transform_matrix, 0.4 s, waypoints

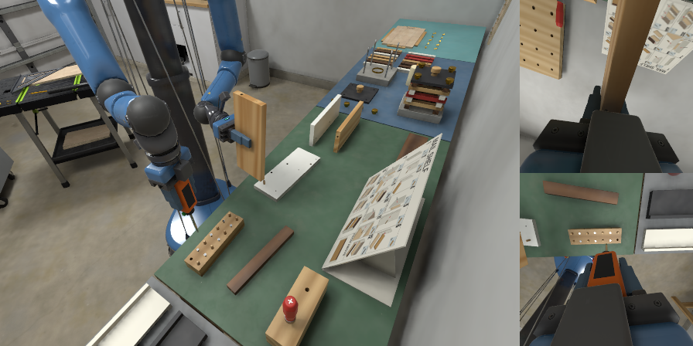R 603 -50 1071, 4 2 -100, 70 -72 2, 46. L 470 173 1075, 91 42 -2, -42 90 -9, 22. Base. Camera 1080 3 1557, -68 21 -70, 35 93 -7
right matrix: 0.717 0.696 0.040 0.603 0.696 -0.718 0.016 -0.050 0.040 0.016 -0.999 1.071; gripper: 0.046
left matrix: 0.023 -0.418 0.908 0.470 -0.094 0.903 0.418 0.173 -0.995 -0.095 -0.019 1.075; gripper: 0.022
base: 0.000 0.000 0.000

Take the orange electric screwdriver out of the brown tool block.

right matrix: 0.744 0.667 0.035 0.603 0.667 -0.745 0.014 -0.051 0.036 0.013 -0.999 1.069; gripper: 0.037
left matrix: 0.022 -0.422 0.906 0.468 -0.085 0.902 0.422 0.178 -0.996 -0.086 -0.016 1.068; gripper: 0.000
